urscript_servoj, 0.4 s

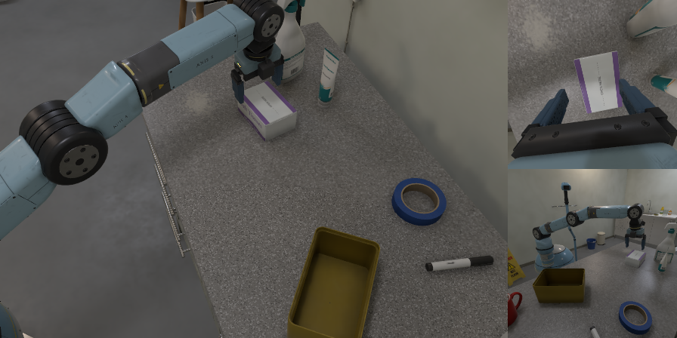R joints -62 64 4 23 3 87 99, 564 839 113, -6 15 -99, 58 81 9, 94. Camera 897 35 868, -25 58 -77, 92 39 -1
servoj([-1.0826, 1.1201, 0.0617, 0.3969, 0.0606, 1.5162, 1.7272])
rq_move(0)

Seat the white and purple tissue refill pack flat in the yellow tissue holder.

servoj([-1.0881, 1.1495, 0.0590, 0.3496, 0.0578, 1.5154, 1.7287])
